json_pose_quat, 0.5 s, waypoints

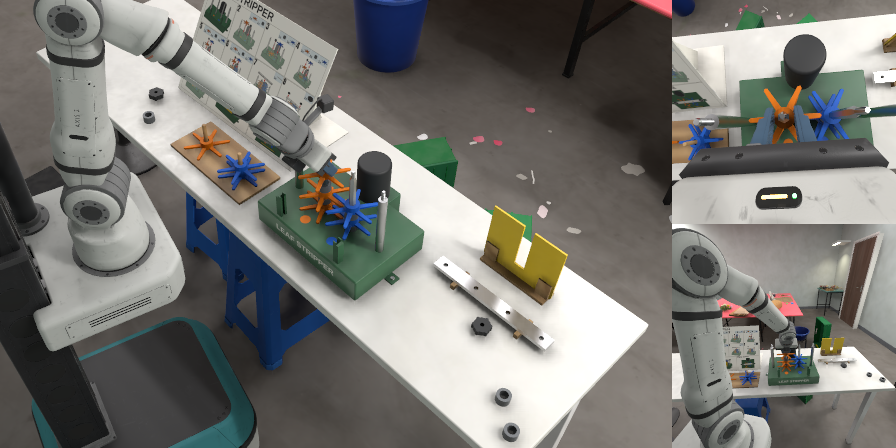R 480 -125 179, 52 13 -84, 25 -97 0, 27. Base. Camera -46 -1087 1252, 33 57 -75, 87 -49 1
{"arm": {"position": [0.480, -0.125, 0.179], "rotation": [0.035, -0.952, -0.119, -0.279], "gripper": 0.027}, "base": [0.000, 0.000, 0.000]}

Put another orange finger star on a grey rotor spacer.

{"arm": {"position": [0.481, -0.125, 0.157], "rotation": [0.034, -0.952, -0.118, -0.279], "gripper": 0.017}}
